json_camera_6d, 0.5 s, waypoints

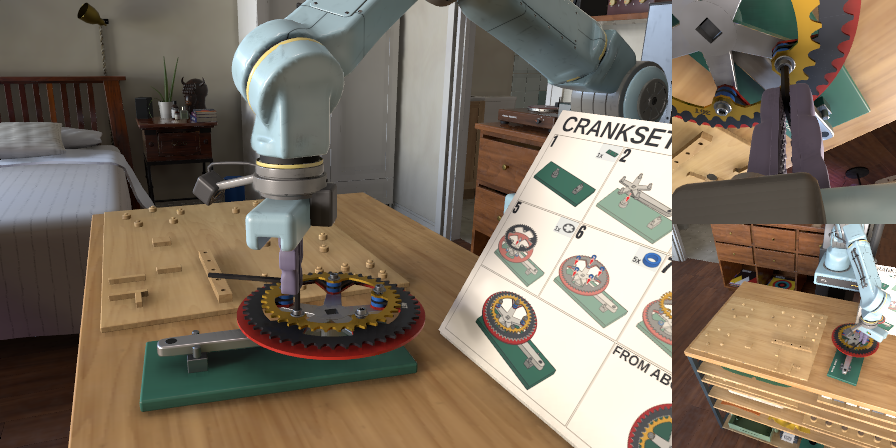R -44 54 565, 0 96 28, -16 28 -95, 4. Base. Camera 1156, 1 -96 -29
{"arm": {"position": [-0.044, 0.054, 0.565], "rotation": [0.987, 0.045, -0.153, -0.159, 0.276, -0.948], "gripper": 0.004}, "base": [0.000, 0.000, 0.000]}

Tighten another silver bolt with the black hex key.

{"arm": {"position": [-0.042, 0.052, 0.567], "rotation": [0.781, 0.175, -0.600, -0.625, 0.213, -0.751], "gripper": 0.000}, "base": [0.000, 0.000, 0.000]}
